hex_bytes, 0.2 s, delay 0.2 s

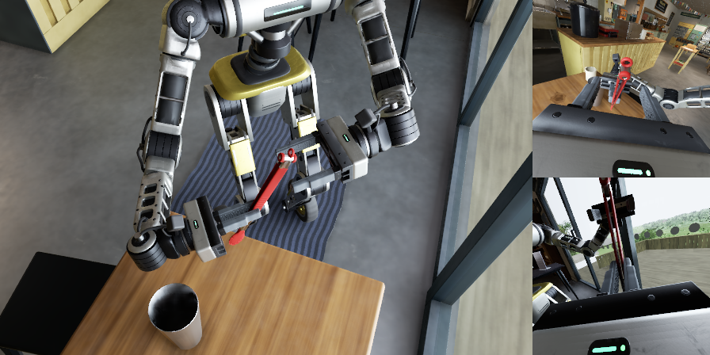R -29 685 437, 93 -14 33, 33 -1 -94, 10. L 40 590 463, -93 16 -33, -33 1 94, 69. Camera 1709, 0 80 60, 100 0 0

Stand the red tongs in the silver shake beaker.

800800800800800800F377F780787B800800800BC4
